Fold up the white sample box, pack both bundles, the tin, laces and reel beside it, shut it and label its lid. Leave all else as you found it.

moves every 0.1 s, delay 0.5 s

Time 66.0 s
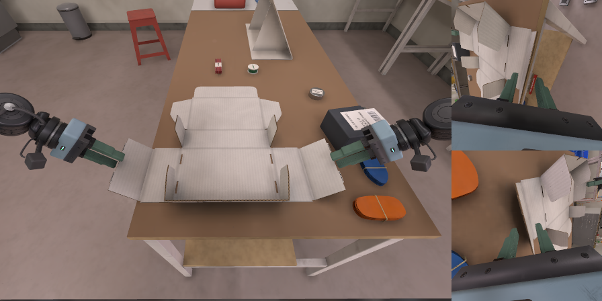C551 R569611326424565500435424500035e635563254 L434610326570571500429570501035e366554258 E500552

R500500500500500500465 L500500500500500500465
hold
hold
hold
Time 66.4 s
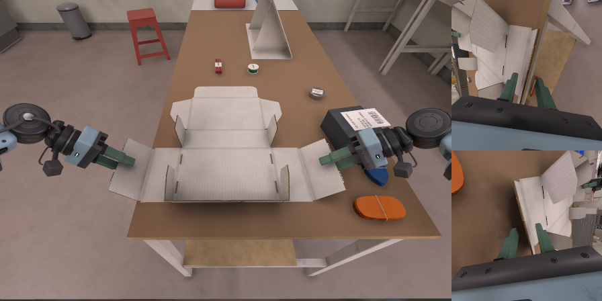C551 R566614326424565500435424500035e634565255 L437613326570571500429570501035e367556259 E500552

hold
hold
R500499500500500498500 L498502500500500502500
R498495500500500491500 L500498500500500507500
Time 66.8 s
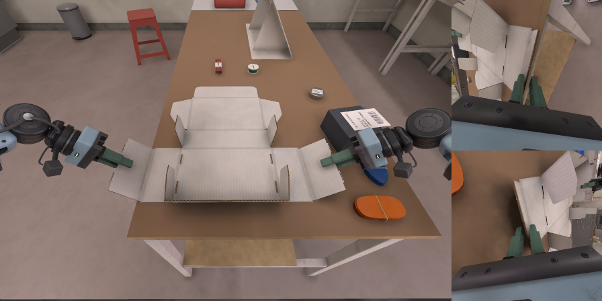C551 R566614326423564500436423500003e634565255 L437613326571571500429571501003e367556259 E500552

R495489500500500484500 L502492500500500512500
R494486500500500482500 L503488500500500514500
R494485500500500482500 L504487500500500513500
R492482500500500483500e494484516 L507483500500501513500e506484513
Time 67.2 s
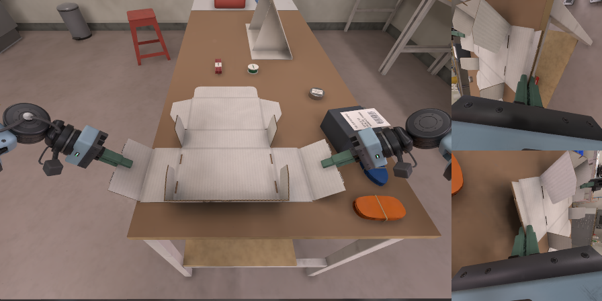C551 R566614326424565500435424500002e634564255 L437613326571570500430571500002e367556259 E500552

R489479500500500485500e492484518 L510480500500501514500
R486478500500500486500 L514478500500501514500
R482479499499500488500 L518479499500501513500
R479481499500500489500 L521480499500501512500
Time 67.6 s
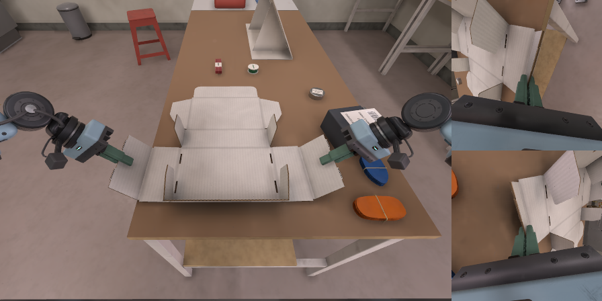C551 R563608326443582501418443501002e633559259 L439608326556583500417556500002e368551262 E500552

R478483499500500489500 L522482499500501511500
R477484500499500488500 L523484499500501512500
R476486500499500487500 L524486499500501513500
R475488499499500487500 L525488499500501513500
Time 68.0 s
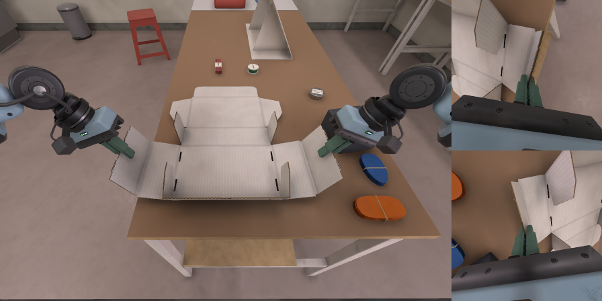C551 R559599326465594501406465501002e629553267 L443600327535594500406535500002e373543270 E500552

R475490499499500487500 L525490499500501513500
R474493499499500487500 L527493499500501513500
R474495499499500488500e466488522 L525495499500501512500e536486521
R483498499499500493500 L517498499500501507500
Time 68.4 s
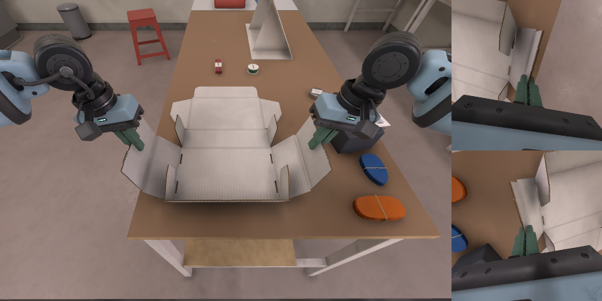C551 R550592326484599501401484501002e619548278 L452593327516599500401516500002e382537280 E500552

R493500499
L503501499
hold
R498501499499500501540 L502501499500501499540
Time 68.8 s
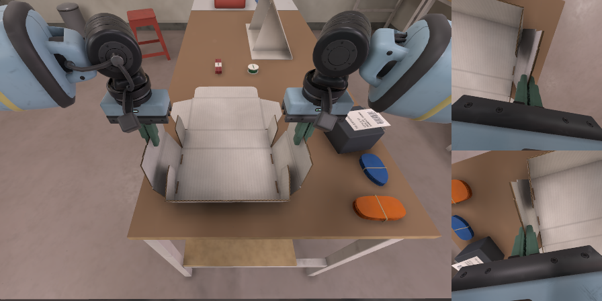C551 R541589326506600501400506501002e605543289 L461589327494600500400494500002e397531290 E500552

R498501499499500501540 L502501499500501499540
R499501500500501501540 L502501499501500499540
R500500500500501501540 L501501499500500499540
R500500500500500500540 L501500500500500499540
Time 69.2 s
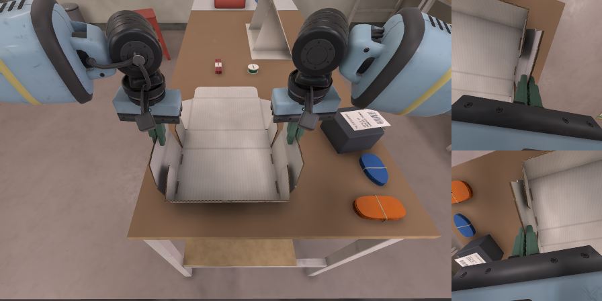C551 R539589326508600501400508500002e603542290 L463589327492600500400492500002e400530291 E500552

R500500500500500500540 L500500500500500500540
R500500500500500500540 L500500500500500500533
R500499500500500500535
hold
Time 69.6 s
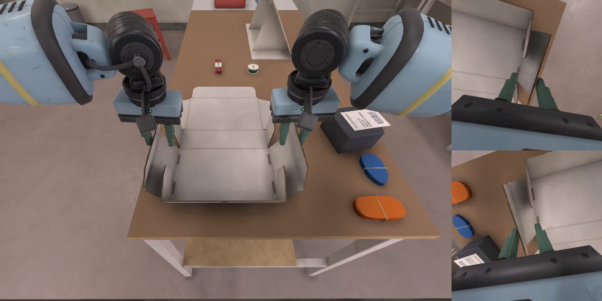C551 R539589326507600501400507501046e603542290 L463589326492600500400492500052e399530291 E500552

R500500500
R502500500500500501500 L498500500500500499500
R511498500500500504500 L489498500500500496500
R520495500500499507500 L480494500500500493500
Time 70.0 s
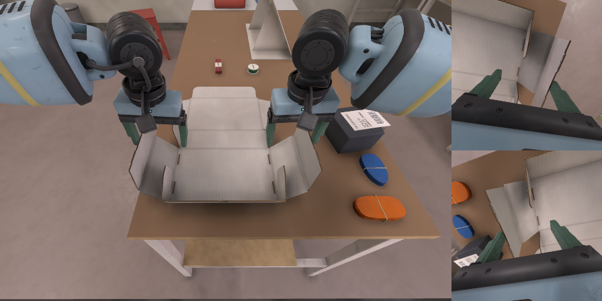C551 R539589326507600501400507501110e603542290 L463589326493600500400493500100e399531291 E500552

R522487501499497506500 L482486500500500494500
R517481503499494502500 L494480500
R506484510500484500500 L522486500
R495492516500473499500 L549498500499500501500
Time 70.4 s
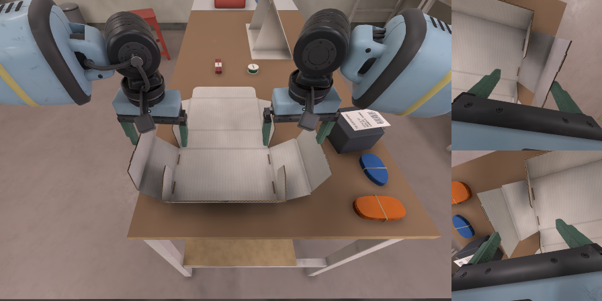C551 R542588326503600501400503501110e605542289 L460588326497600500400497500100e397531289 E500552

R490498520500467499500 L563509500e551499526
R489500521500466500500e483496510 L562515500e552501522
R489502520501466500500e484496509 L557525499
R489504520501466500500 L551536499
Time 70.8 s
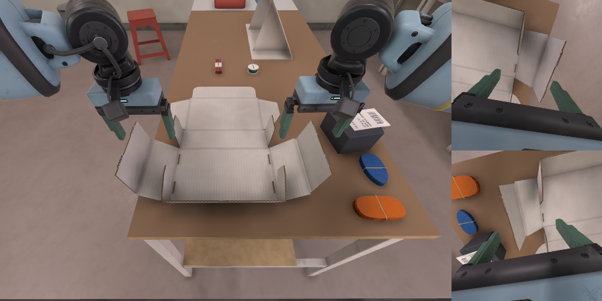C551 R547582329499600500401499483110e611541286 L464583327501600500400501500100e394529288 E500552

R489509522501466500500 L541544500
R489513523501466500500 L531546501
R490518523501466499500 L519546500
R491521523501466499500 L510543500
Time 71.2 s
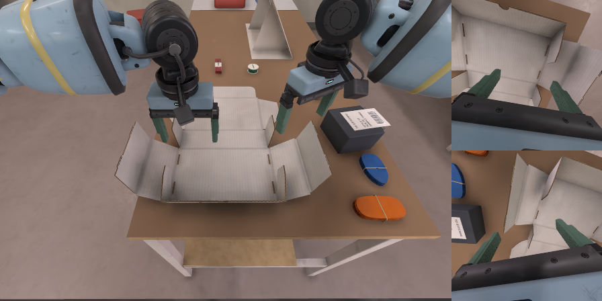C551 R542582338500600500422500437110e603539290 L489591326499600499400499500100e416531297 E500552

R491524523500466500500e478507507 L504537500
R492523521500468500500e479505506 L501530501
R495514514501480500500 L501522501
L500517500
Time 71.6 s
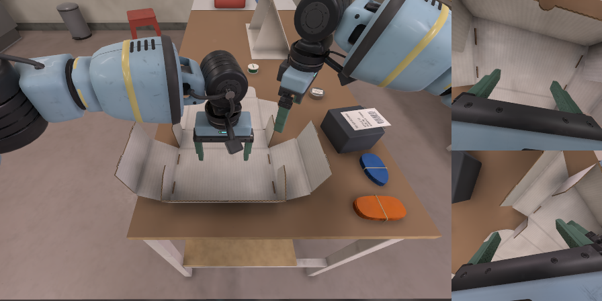C551 R538588348500600500463500407110e594541294 L501610326499600499400499500100e430541300 E500552

L500513499
hold
hold
hold
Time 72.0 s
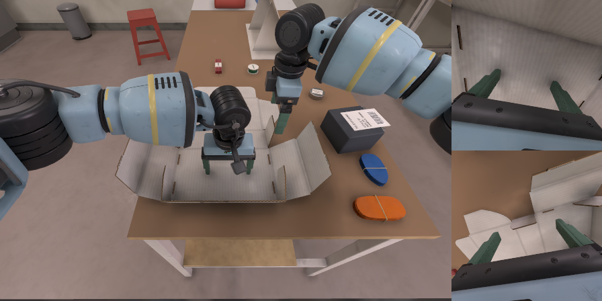C551 R535596355500600499499499400110e586544297 L502620326500600500400500500100e432549300 E500552

hold
hold
R501501502
hold
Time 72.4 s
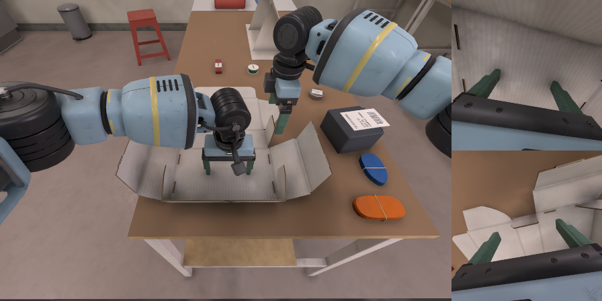C551 R535596355500600500499500400110e586544297 L502621327500600500400500500100e432549300 E500552

R501501502
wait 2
R499513501
R498526500
R498531499
R498528499
R498519496
R499509492
